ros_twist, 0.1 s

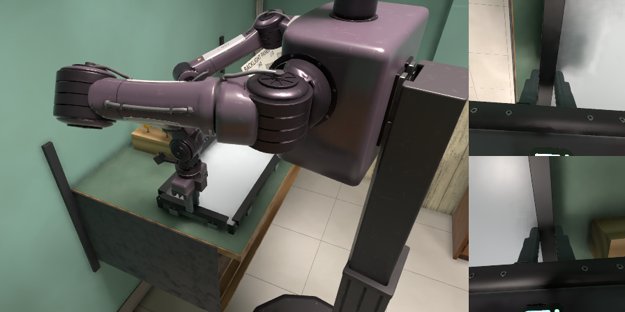R 533 -76 59, 0 0 -100, 99 15 0, 21. L 378 113 60, 1 0 -100, 15 -99 0, 21. Base. Camera -133 623 755, 47 -66 -59, -82 -57 -1

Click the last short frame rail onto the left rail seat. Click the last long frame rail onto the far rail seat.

right_twist: {linear: {x: -0.001, y: -0.004, z: -0.029}, angular: {x: 0.00, y: 0.00, z: 0.00}}
right_gripper: {position: 0.000}
left_twist: {linear: {x: 0.002, y: -0.002, z: -0.029}, angular: {x: 0.00, y: 0.00, z: 0.00}}
left_gripper: {position: 0.000}
cmd_vel: {linear: {x: 0.000, y: 0.000}, angular: {z: 0.00}}
